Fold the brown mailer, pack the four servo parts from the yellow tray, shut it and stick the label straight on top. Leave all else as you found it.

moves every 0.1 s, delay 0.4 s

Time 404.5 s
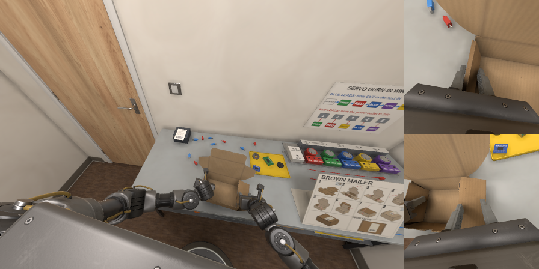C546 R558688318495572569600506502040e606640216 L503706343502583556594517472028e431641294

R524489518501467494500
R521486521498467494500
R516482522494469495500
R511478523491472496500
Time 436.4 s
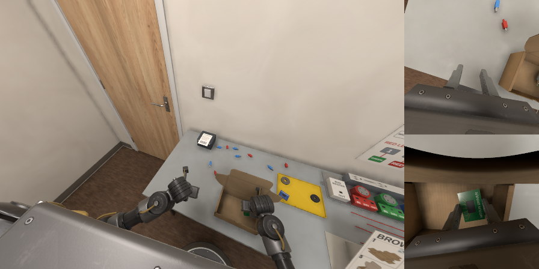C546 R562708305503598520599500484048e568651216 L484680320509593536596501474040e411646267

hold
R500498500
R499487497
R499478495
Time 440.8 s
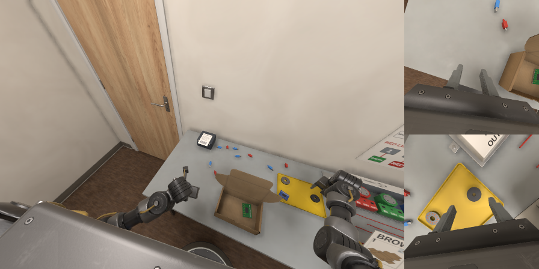C546 R663694319518598512552501415076e600634256 L484680320509593536596501474040e411646267

R513541503499515500500
R507531502500507500500
R502518500
R500508499501501500476
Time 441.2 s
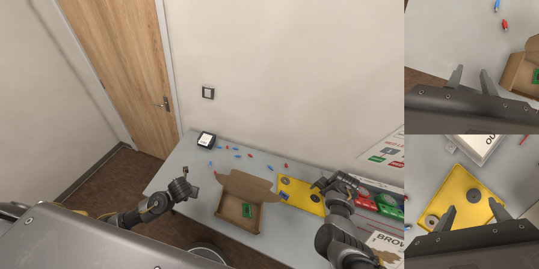C546 R665702320519598508542500409062e603630260 L484679320509593536596501474040e411646268

hold
R500500500500500500500
hold
hold
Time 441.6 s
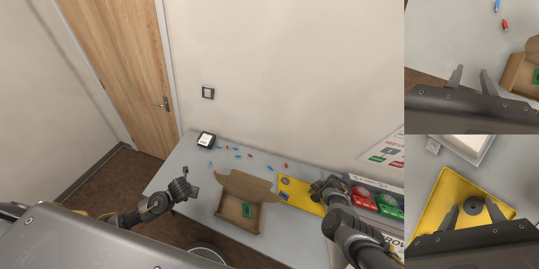C546 R667711320519598507536500407048e607624266 L484680320509593536596501474040e411646267

R500500500500500500491
hold
hold
hold
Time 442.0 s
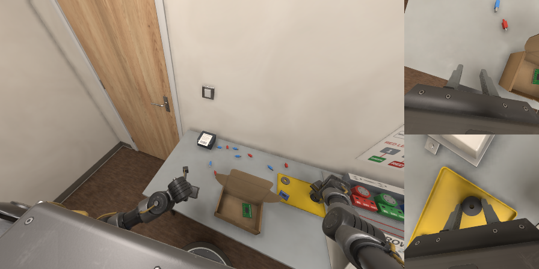C546 R667711320519598507536500407044e608623266 L484680320509593536596501474040e411646267

hold
R500500499
R500499499
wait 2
R499497500500499499500
R498479500498496498500
R494459499496492498500
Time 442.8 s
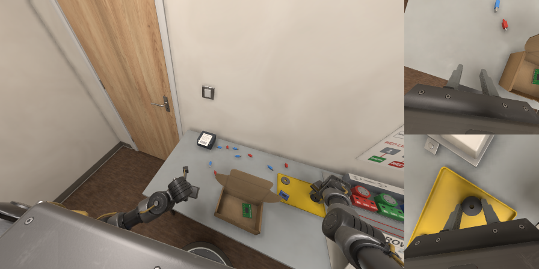C546 R667711319519598507536500407044e607624266 L484680320509593536596501474040e411646267

R486448495496489498500
R476449488496488497500
R464463478497488496500
R452480470498488496500
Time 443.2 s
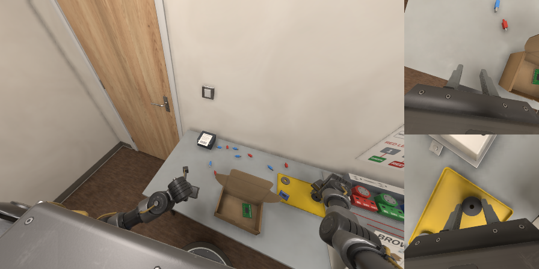C546 R666703319521598506541497409044e604629261 L484680320509593536596501474040e411646267

R446493465499489496500
R444495463501490496500
R445494463502490496500
R446493463503490496500
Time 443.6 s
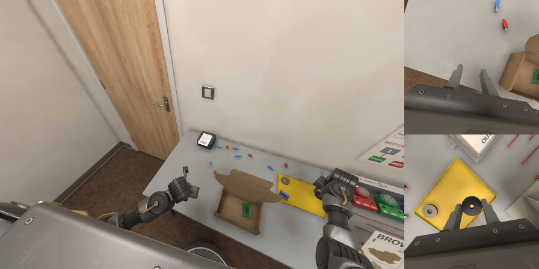C546 R652687312525597506555491417044e597640243 L484680320509593536596501474040e411646267

R446493466504491496500
R443494470504491496500
R439496480503490498500
R435499491502489500500
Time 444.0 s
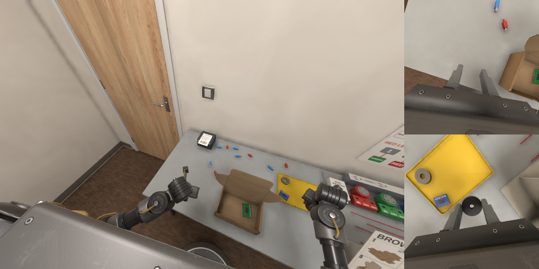C546 R630684297530594513566489426044e591647218 L484680320509593536596501474040e411646267

R433502499501489502500
R431503503499489504500
R430503504497488507500
R428504503496488508500
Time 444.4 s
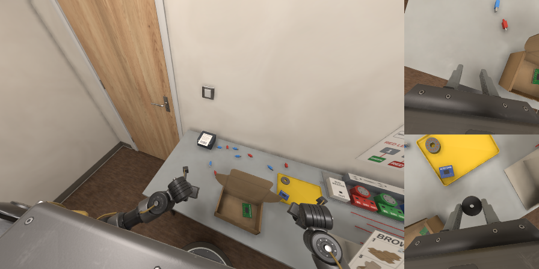C546 R609683289532592520574489433044e598643203 L484680320509593536596501474040e411646268

R427504502495487509500
R429505502494487510500
R436513507495490508500
R447524514
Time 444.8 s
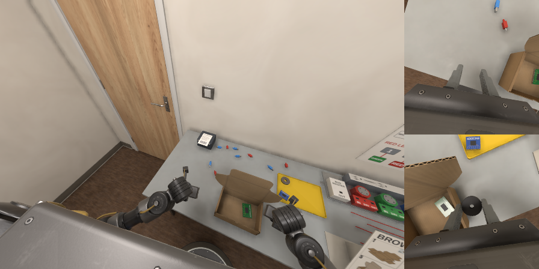C546 R577684290521595523585493448044e598644208 L484680320509593536597501474040e411646267

R467541514
R486556508500500501500
R499553502
R502536499
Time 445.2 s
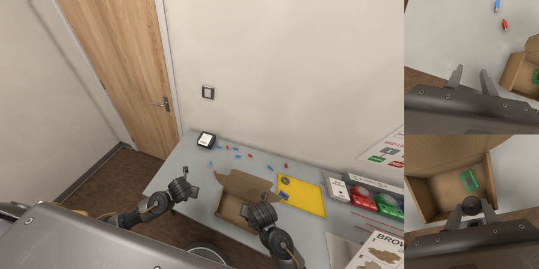C546 R551690293509598519592499460044e584649216 L484680320509593536597501474040e411646267

R502519499
R501509500501500500511
hold
hold
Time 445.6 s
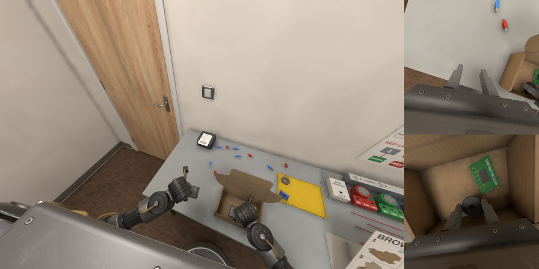C546 R547708295508598518592500461044e580649217 L484680320509593536596501474040e411646267

hold
hold
R499491498
R498480496
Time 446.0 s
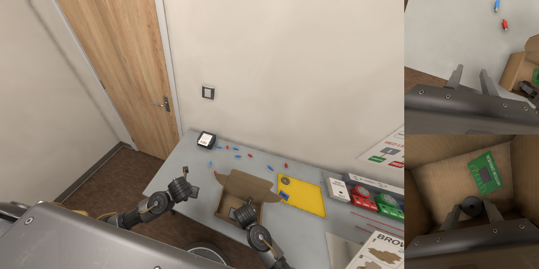C546 R547711295508598519592500461055e580649217 L484680320509593536596501474040e411646267

R498480496
hold
R500498499
hold
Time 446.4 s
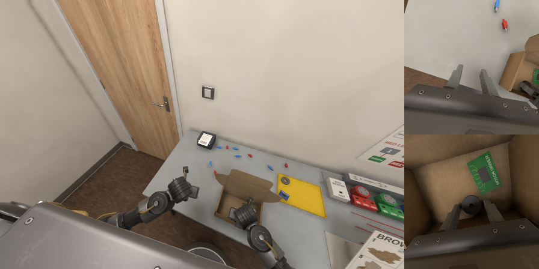C546 R547709295508598519592500461055e580649217 L484680320509593536596501474040e411646267

R500499500
R501482498501502502500
R505459495504504505500
R521452492505505507500
R542462490505506506500
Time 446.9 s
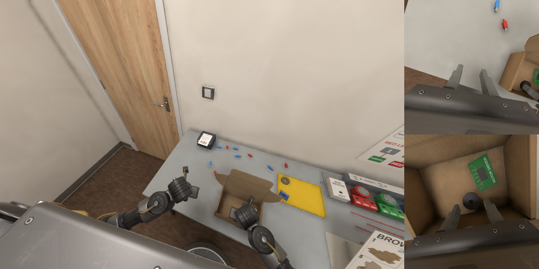C546 R547705294508598519592500461055e582649216 L484680320509593536596501474040e411646267

R560478490504507504500
R570490491503507501500
R572496491502507497500
R573496493501508494520
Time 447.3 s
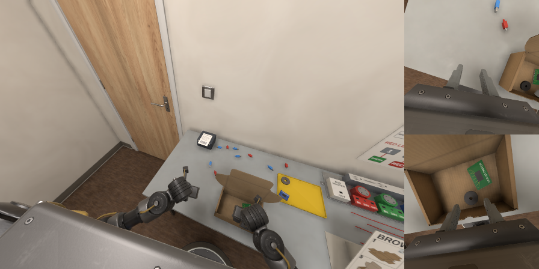C546 R552690292502597524589509456055e577649204 L484680320509593536596501474040e411646267

R575494495500508492500
R574493496499508490500
R572492502499509489500
R568491512499509489500
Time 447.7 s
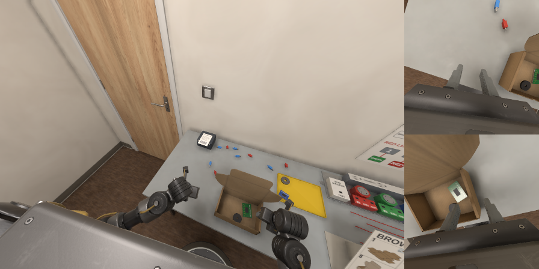C546 R580685288504596528585512448055e560649200 L484680320509593536597500474040e411646267

R555491531499510491500
R540493551499510492500
R529498564500510494500
R523504568501510497500
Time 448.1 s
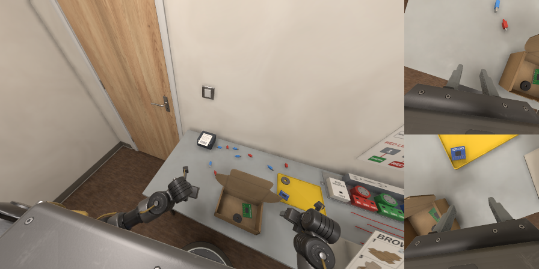C546 R609683287519595526579501438075e573650206 L484680320509593536596501474040e411646267

R515512568502511500500
R508520566502511502500
R503527565502511504500
R502531565503512506500
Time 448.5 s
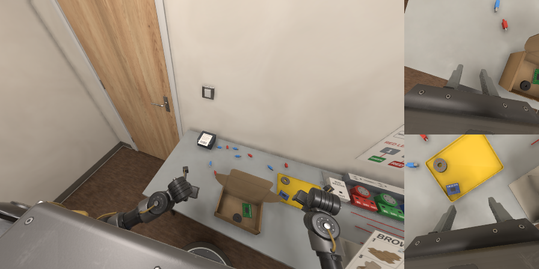C546 R624681305531593521570493429075e591647220 L484680320509593536596501474040e411646267

R500524547503508505500
R497511521502503503500
hold
hold
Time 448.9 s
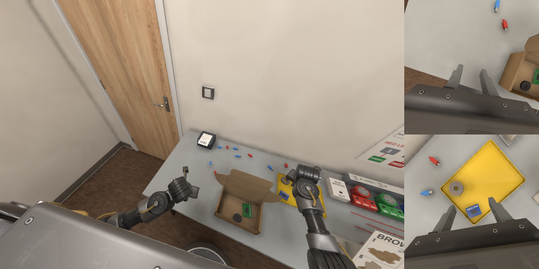C546 R630690335532593517556496417075e590638256 L484679320509593536596501474040e411646267

hold
hold
R499501502
R499501502
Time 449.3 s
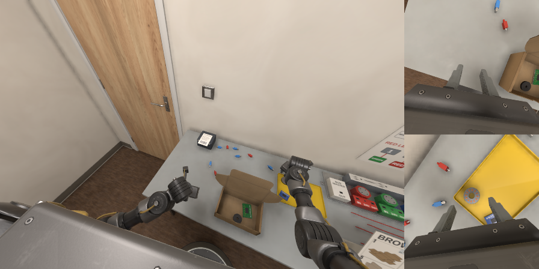C546 R630694344529594517551500414075e588635262 L484680320509593536596501474040e411646267

hold
hold
hold
hold
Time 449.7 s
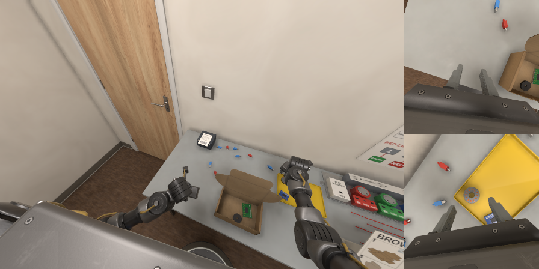C546 R630695344529594518552500414075e588635262 L484680320509593536596501474040e411646267

R512520506500500500491
R523539510
R518541508
R507530504
